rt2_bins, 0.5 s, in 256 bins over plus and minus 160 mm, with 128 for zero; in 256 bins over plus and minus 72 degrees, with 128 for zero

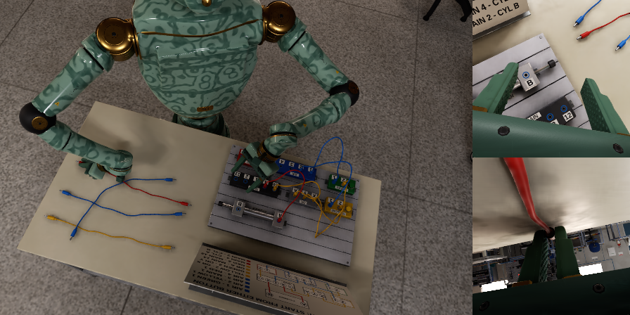R 205 -466 835, -40 -71 -58, 87 -49 0, 10. L 456 60 1038, 21 -54 -82, -93 -37 0, 72. Base. Camera 831 -144 2083, -39 17 -90, 23 97 9

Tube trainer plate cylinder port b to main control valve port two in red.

0 154 135 176 135 123 128 254 128 128 128 128 128 128 89 128 128 128
